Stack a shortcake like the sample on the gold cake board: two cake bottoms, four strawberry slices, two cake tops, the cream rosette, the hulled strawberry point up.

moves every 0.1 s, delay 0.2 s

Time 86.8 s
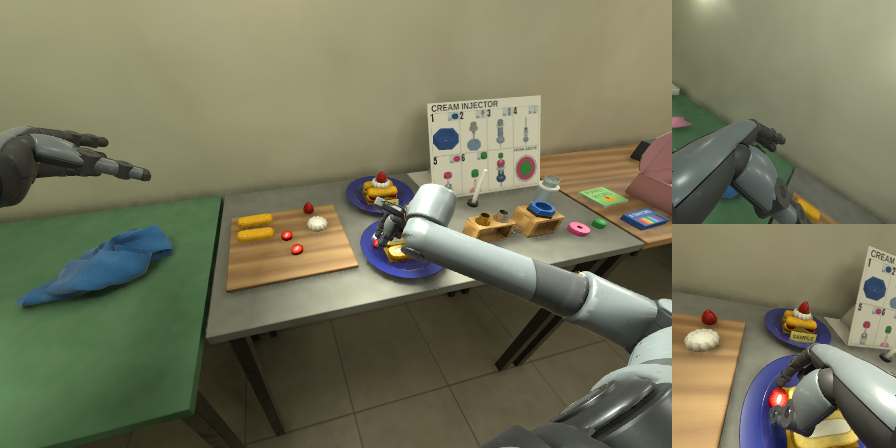C539 R528617378466594503522505597017t517523624i526570625m506544575r487541566e606581290 L421542338545552573583506445096t517513622i529394623m506393625r482393621e373562227 E477539

R511487500
R509492500
L500500500
hold
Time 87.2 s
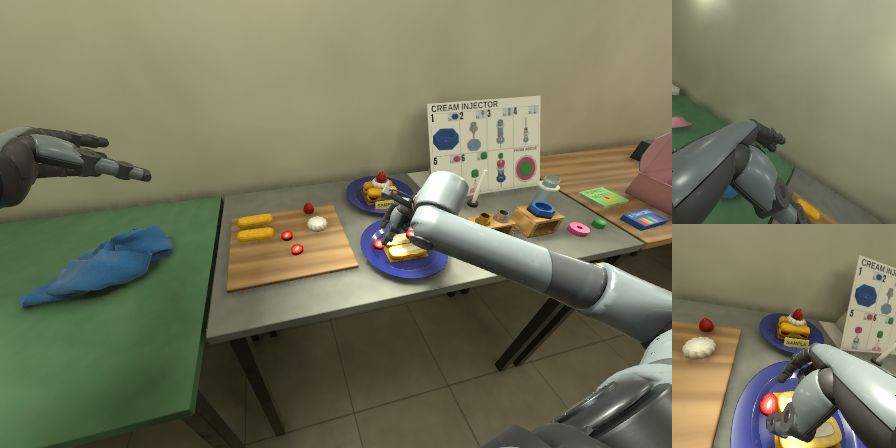C539 R532611378466594503522505597027t517517624i526576625m506544575r487541566e608577289 L421542338545552573583506445096t517513622i529394623m506393625r482393621e373562227 E477539

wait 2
Rt500495500i501506501
Rt500486501i502516502
Rt500479500i502523500
Rt500477498i502520497
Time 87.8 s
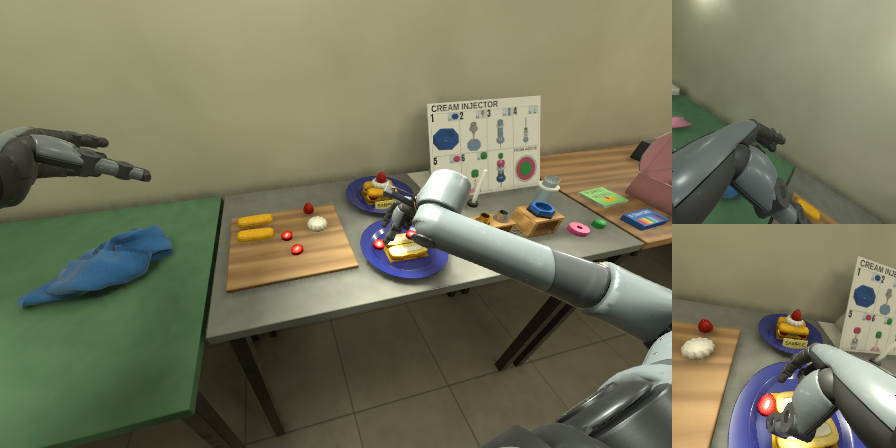C539 R532611377466594503522505597028t517516624i526578625m506544575r487541566e608577288 L421542338545552573583506445096t517513622i529394623m506393625r482393621e373562227 E477539

Rt500483497i501513497
hold
hold
hold
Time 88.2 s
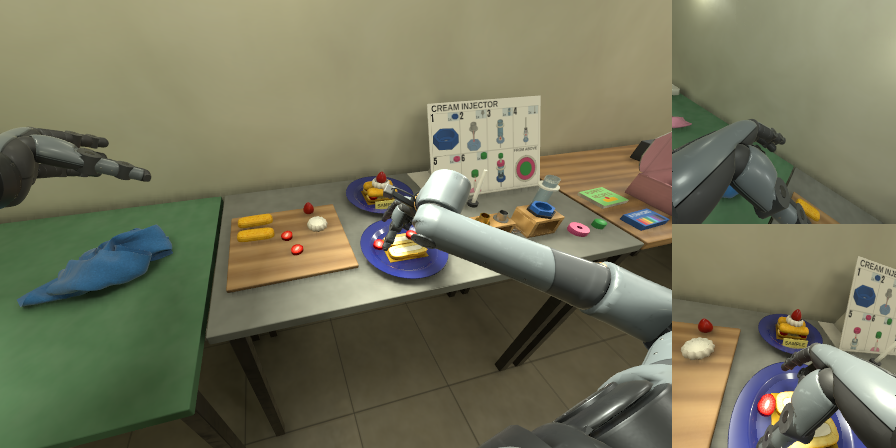C539 R532611377466594503522505597066t517491623i529603624m506544575r487541566e608577288 L421542338545552573583506445096t517513622i529394623m506393625r482393621e373562227 E477539

hold
Rt500507502i500498501
R499500500t500514502i499493502
Rt500516499i499489501
R499501500t501513495i499488500
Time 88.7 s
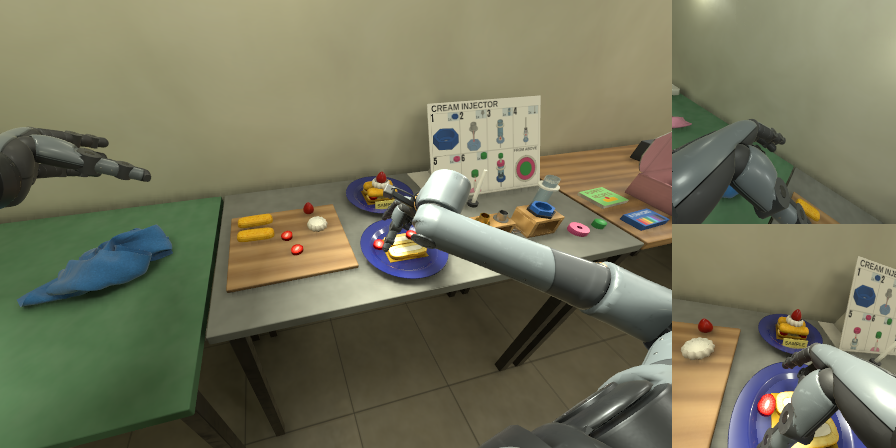C539 R532611377466594503522505597067t517490623i529604624m506544575r487541566e608577288 L421542338545552573583506445096t517513622i529394623m506393625r482393621e373562227 E477539

R499501500t500511489i499490497
R499501500t500512486i499489490
R499502500499499500500i499487484
R499503500t500503494i499490487
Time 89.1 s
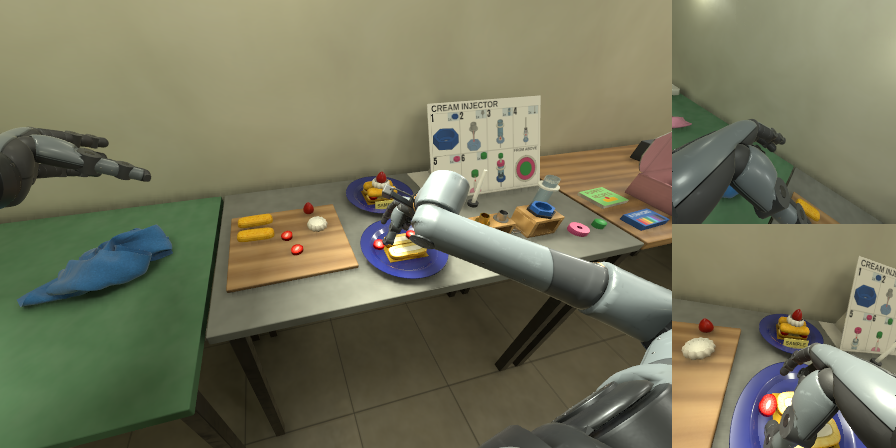C539 R532611378466594503522505597040t517510616i527589623m506544575r487541566e608577289 L421542338545552573583506445096t517513622i529394623m506393625r482393621e373562227 E477539

Rt500501498i500497494
R500502500t500502500
R500502500t500501500i500499500
R500502500
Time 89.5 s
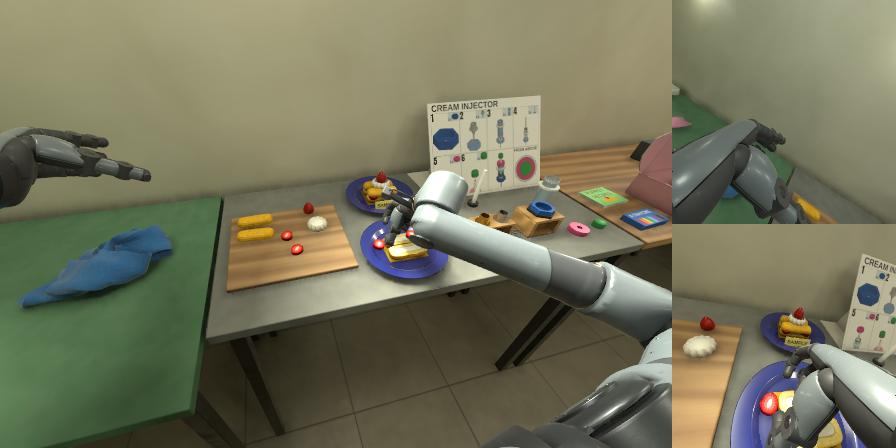C539 R531612378466594502521506597028t517516608i527577609m506544575r487541566e608577289 L421542338545552573583506445096t517513622i529394623m506393625r482393621e373562227 E477539

R500502500
R499502500
R499502500
R500501500
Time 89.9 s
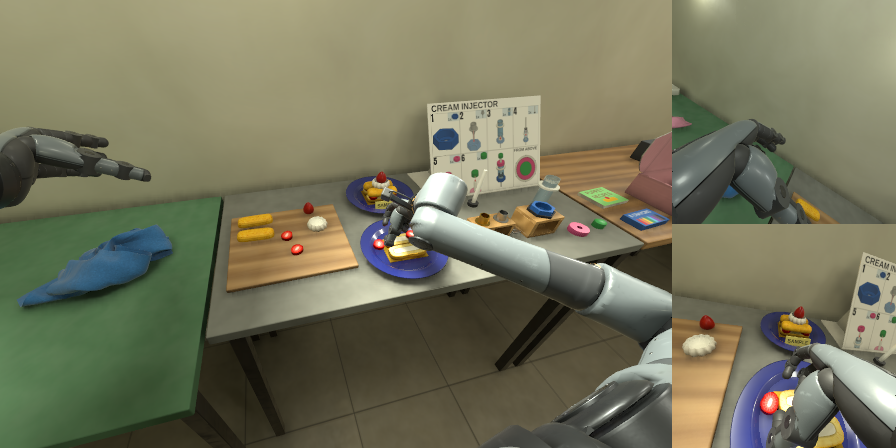C539 R531613378466594502522506597027t517517608i527576609m506544575r487541566e608578289 L421542338545552573583506445096t517513622i529394623m506393625r482393621e373562227 E477539

R500501500
R500501500499499500500
R500501500
R500501500
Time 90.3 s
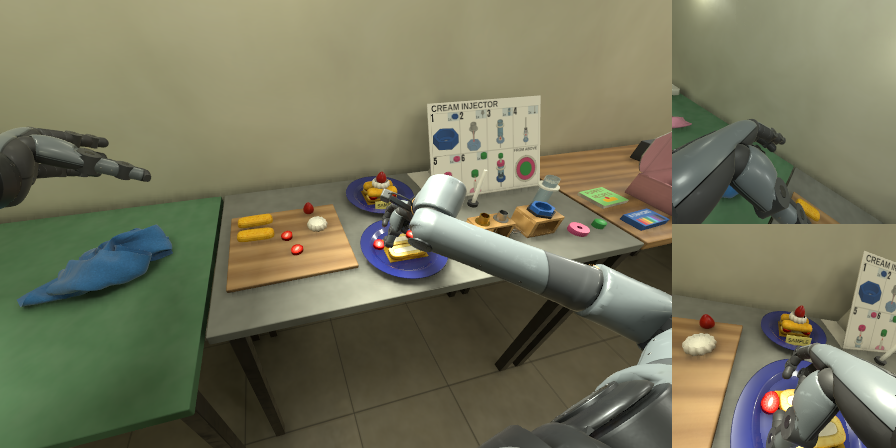C539 R531614378466594502521506598027t517517608i527576609m506544575r487541566e608578289 L421542338545552573583506445096t517513622i529394623m506393625r482393621e373562227 E477539

hold
R500501500
hold
hold
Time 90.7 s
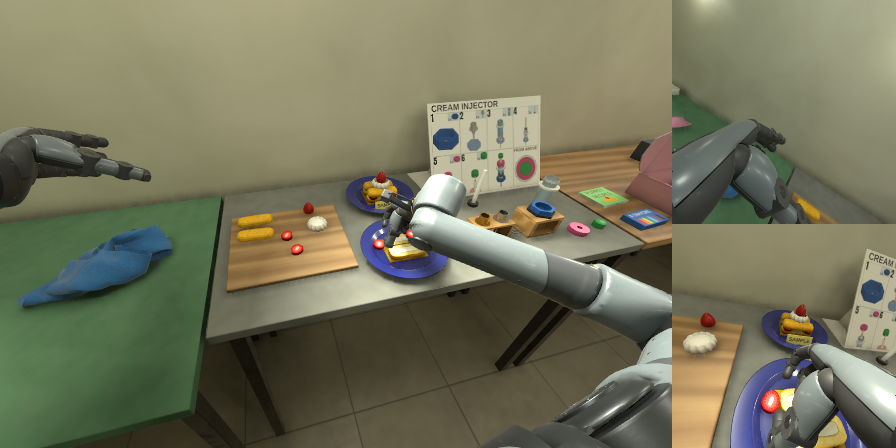C539 R531614378466594501521507598027t517517608i527576609m506544575r487541566e608578289 L421542338545552573583506445096t517513622i529394623m506393625r482393621e373562227 E477539

hold
R496501500500502494500
R493503501500504489500
R493504503499505487500
R494505502499505487500
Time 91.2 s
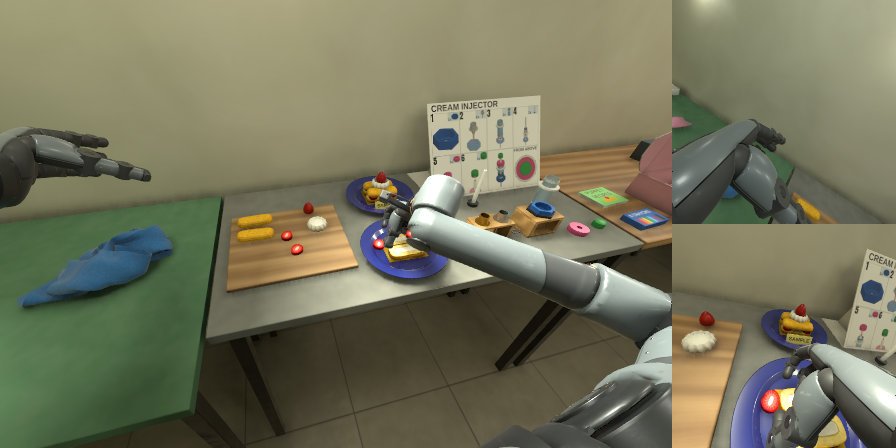C539 R530615378471596501523506597027t517517608i527576609m506544575r487541566e605578293 L421542338545552573583506445096t517513622i529394623m506393625r482393621e372562227 E477539

R496506501499504487500
R498508500499504489500
R499513500500503493500
R500517500
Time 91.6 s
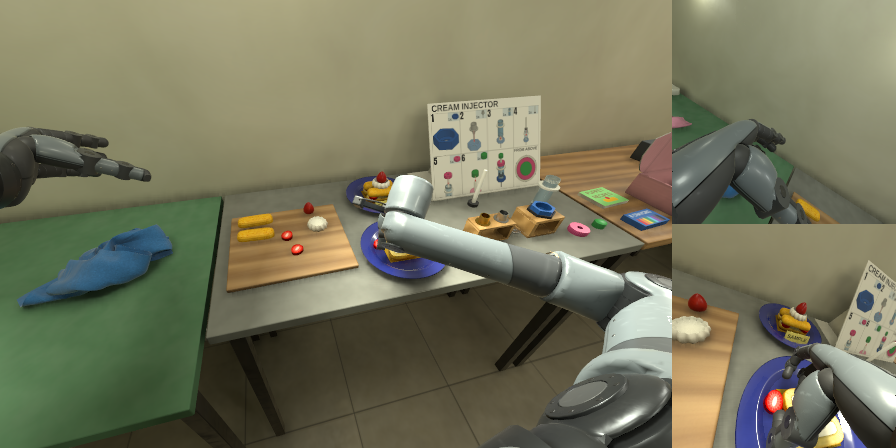C539 R529618378490600501530502595027t517517608i527576609m506544575r487541566e599579301 L421542338545552573583506445096t517513622i529394623m506393625r482393621e373562227 E477539

R500514500
R500509500
R500507500
R500507500
